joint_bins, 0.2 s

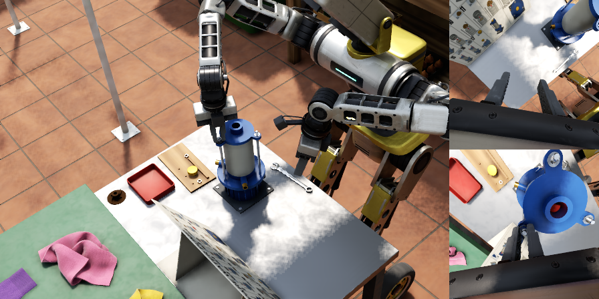R joints 130 31 -126 97 -58 74 168, 452 -151 281, 1 0 -100, -90 45 0, 12. L joints 138 42 -117 116 -59 68 11, 389 114 337, 15 -21 -97, -80 -59 0, 50. Torso joints 382. Base. Camera 1080 853 1438, -38 -59 -71, -78 62 -10

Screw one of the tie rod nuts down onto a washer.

128 127 128 127 128 129 127 63 128 128 128 128 128 128 128 115 128 128 128 128
